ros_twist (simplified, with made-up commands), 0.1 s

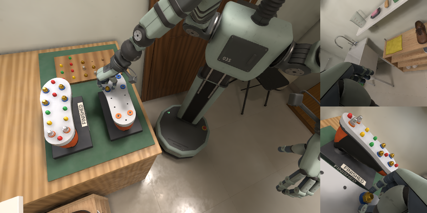R 424 -436 191, 0 1 -100, 54 -84 -1, 15, tips 13 20 105, 12 59 105, 5 36 62, -8 34 55. L 545 137 379, 0 0 -100, -100 0 0, 81, tips 13 10 103, 18 -89 104, 3 -89 105, -11 -90 102. Base. Camera 750 -158 737, -53 -8 -84, -38 91 15

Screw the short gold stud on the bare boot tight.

right_twist: {linear: {x: 0.002, y: -0.003, z: -0.002}, angular: {x: 0.03, y: -0.02, z: 1.76}}
right_gripper: {position: 0.014}
right_thumb: {thumb_x: 0.000, thumb_y: 0.000, thumb_z: 0.000}
right_index: {index_x: 0.000, index_y: 0.000, index_z: 0.000}
right_middle: {middle_x: 0.000, middle_y: 0.000, middle_z: 0.000}
right_ring: {ring_x: 0.000, ring_y: 0.000, ring_z: 0.000}
left_twist: {linear: {x: 0.000, y: 0.000, z: 0.000}, angular: {x: 0.00, y: 0.00, z: 0.00}}
left_gripper: {position: 0.081}
left_thumb: {thumb_x: 0.000, thumb_y: 0.000, thumb_z: 0.000}
left_index: {index_x: 0.000, index_y: 0.000, index_z: 0.000}
left_middle: {middle_x: 0.000, middle_y: 0.000, middle_z: 0.000}
left_ring: {ring_x: 0.000, ring_y: 0.000, ring_z: 0.000}
cmd_vel: {linear: {x: 0.000, y: 0.000}, angular: {z: 0.00}}
